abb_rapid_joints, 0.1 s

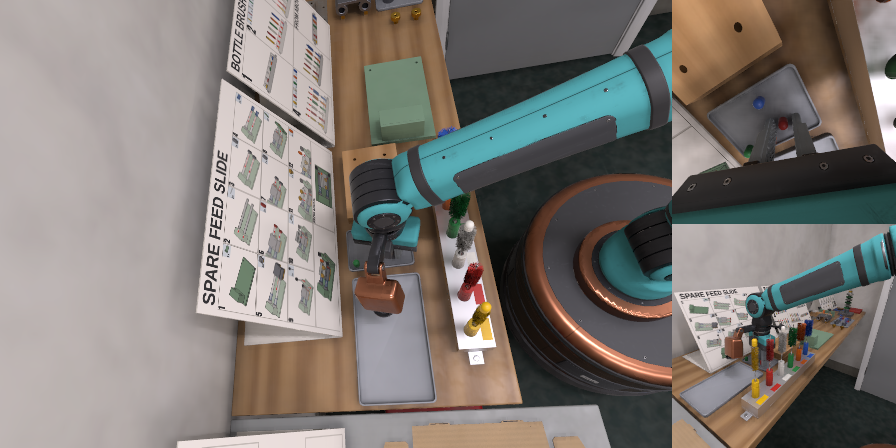R joints 13 4 111 0 66 -73, 649 -133 18, -1 0 -100, -87 50 0, 23. Camera 709 144 731, 3 -46 -89, -94 29 -18
MoveAbsJ [12.7,3.7,110.7,-0.1,65.7,-72.7], vmax, fine, tool0;
g_MoveTo 22.9;

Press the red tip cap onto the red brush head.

MoveAbsJ [12.9,3.7,110.8,0.3,65.3,-73.0], vmax, fine, tool0;
g_MoveTo 0.0;
